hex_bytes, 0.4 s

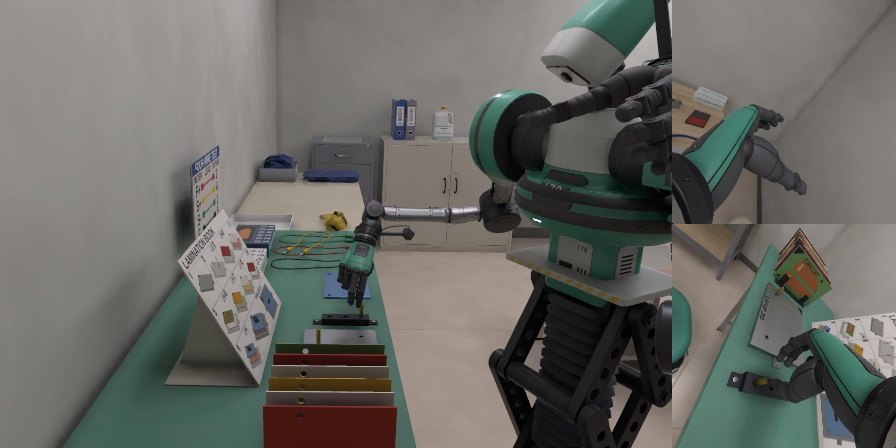R 61 549 1315, -16 99 -3, -22 -6 -97, 27, tips 15 26 124, 24 68 125, 6 67 125, -10 40 66, -22 39 59. L 206 38 484, -93 29 -24, -22 8 97, 96, tips 15 12 123, 21 -106 124, 4 -106 125, -13 -107 122, -28 -104 102. Base. Camera 623, 0 26 96, 100 -2 0

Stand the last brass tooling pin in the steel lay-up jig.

85872E7FD800800800B8E800800800800800800800800800800800800800800800800800800800800800000800800800800800800800800800800800800800800800800800800
